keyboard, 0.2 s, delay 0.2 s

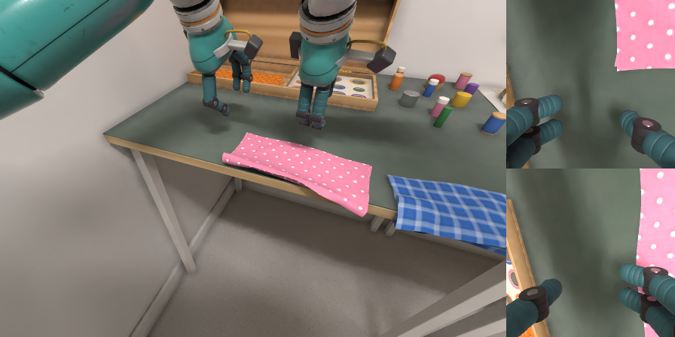R 122 179 369, 24 87 42, -43 49 -76, 47, tips 0 -33 145, 12 32 146, -12 31 147. L -40 184 418, 20 90 38, -45 43 -78, 47, tips 0 33 146, 12 -32 147, -12 -31 146. Base. Head 10 42. Camera 262, 0 67 74, 100 0 0

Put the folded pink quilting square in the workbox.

R> d2 f5 s32 i2 q2 l1 L> d3 f5 s31 i2 q2 l1
